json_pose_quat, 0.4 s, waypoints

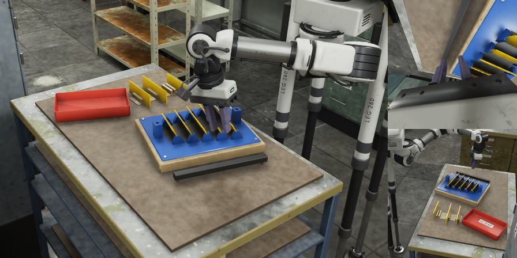R 699 -26 134, -12 19 -97, 7 -98 -20, 28. Base. Camera 1550 567 750, -67 -53 -52, -63 78 2
{"arm": {"position": [0.699, -0.026, 0.134], "rotation": [0.101, -0.992, -0.042, 0.058], "gripper": 0.028}, "base": [0.000, 0.000, 0.000]}

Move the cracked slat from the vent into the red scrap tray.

{"arm": {"position": [0.682, -0.089, 0.137], "rotation": [0.164, -0.948, -0.256, 0.093], "gripper": 0.024}}
